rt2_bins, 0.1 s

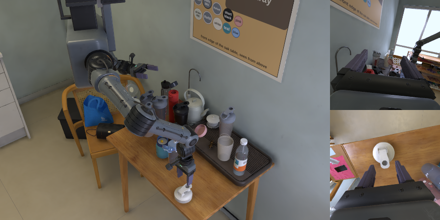R 367 -478 124, 0 0 -100, -48 87 0, 56. L 313 148 355, 70 -70 17, -71 -71 0, 94. Base. Camera 87 -1533 1410, 14 77 -62, 98 -19 -2

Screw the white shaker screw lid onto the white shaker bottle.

0 128 127 116 128 128 128 102 128 128 128 128 128 128 0 128 128 128
